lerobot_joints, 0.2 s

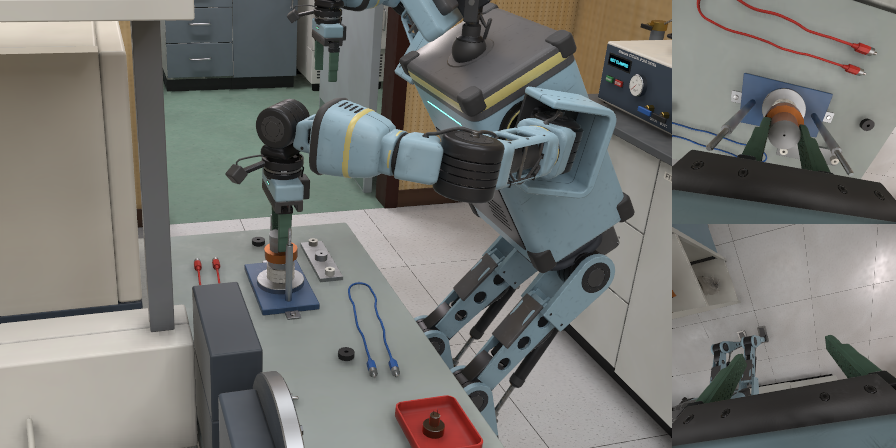R joints 60 115 -6 127 123 -96 31, 305 -421 215, 0 0 -100, 0 -100 0, 110. L joints 131 41 -94 84 -83 93 -138, 586 260 100, 0 0 -100, -2 -100 0, 37. Torso joints 358. Base. Camera 901 1500 716, -29 -86 -42, -95 30 4
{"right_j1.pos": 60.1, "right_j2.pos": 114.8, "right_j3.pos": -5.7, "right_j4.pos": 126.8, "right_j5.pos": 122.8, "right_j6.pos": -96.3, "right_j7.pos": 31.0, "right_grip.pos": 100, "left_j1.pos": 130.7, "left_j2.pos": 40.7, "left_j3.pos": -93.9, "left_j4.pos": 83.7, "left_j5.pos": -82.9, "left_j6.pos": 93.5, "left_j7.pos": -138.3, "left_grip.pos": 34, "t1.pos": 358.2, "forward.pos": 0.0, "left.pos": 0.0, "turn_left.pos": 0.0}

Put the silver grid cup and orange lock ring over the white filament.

{"right_j1.pos": 60.1, "right_j2.pos": 114.8, "right_j3.pos": -5.8, "right_j4.pos": 126.8, "right_j5.pos": 122.8, "right_j6.pos": -96.3, "right_j7.pos": 31.0, "right_grip.pos": 100, "left_j1.pos": 130.3, "left_j2.pos": 40.8, "left_j3.pos": -93.9, "left_j4.pos": 83.9, "left_j5.pos": -83.2, "left_j6.pos": 93.1, "left_j7.pos": -138.3, "left_grip.pos": 25, "t1.pos": 358.2, "forward.pos": -0.1, "left.pos": 0.1, "turn_left.pos": 0.0}
